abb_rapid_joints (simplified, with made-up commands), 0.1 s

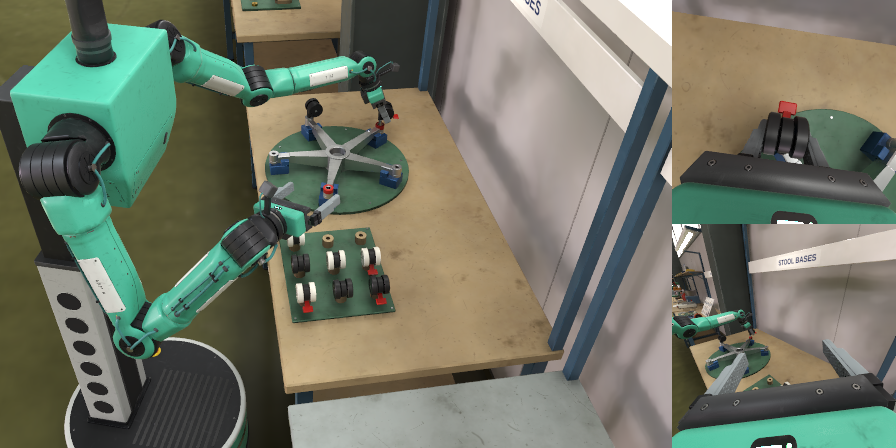R joints 14 6 1 129 71 -75 137, 519 -85 434, 44 90 -7, 89 -42 19, 110. L joints 30 43 13 47 -141 67 -23, 614 776 108, 42 10 -90, 25 -97 1, 45. Torso joints 859. Base. Camera 714 -1177 1329, -10 75 -66, 99 16 3
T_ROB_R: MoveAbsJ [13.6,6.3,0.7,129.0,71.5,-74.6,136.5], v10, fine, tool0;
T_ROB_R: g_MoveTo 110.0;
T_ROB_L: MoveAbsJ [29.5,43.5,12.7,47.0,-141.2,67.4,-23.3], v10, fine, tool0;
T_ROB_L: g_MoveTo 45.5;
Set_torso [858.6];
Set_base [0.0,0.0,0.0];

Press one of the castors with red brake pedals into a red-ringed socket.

T_ROB_L: MoveAbsJ [29.3,43.3,12.6,46.9,-141.3,66.9,-23.3], v40, fine, tool0;
T_ROB_L: g_MoveTo 30.0;
Set_base [0.0,-0.2,0.0];
